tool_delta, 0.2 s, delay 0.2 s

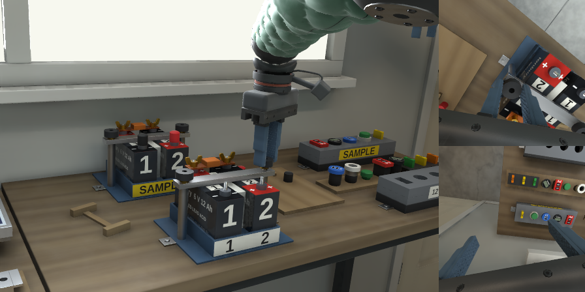R 524 56 1305, 0 100 0, -63 0 -78, 110. L 100 269 850, 0 100 0, -61 0 -79, 29. Base. Camera 400, 2 29 96, 100 -6 0

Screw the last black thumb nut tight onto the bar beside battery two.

R500500500 L500500502500500605472 B500500500
